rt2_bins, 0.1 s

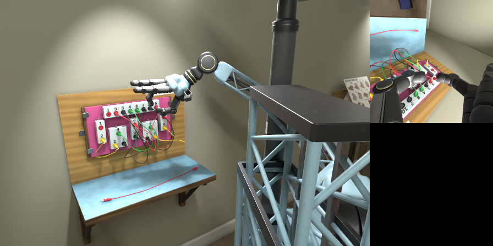R -439 559 1111, -79 -7 -61, -52 -46 72, 22, tips 0 -24 158, 30 125 157, 0 21 160, -30 123 159. Base. Camera -307 -419 1342, -1 96 -29, 100 0 -1

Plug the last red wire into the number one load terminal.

0 127 120 124 137 121 134 219 128 128 128 128 128 128 128 128 128 128 128 128 128 128 128
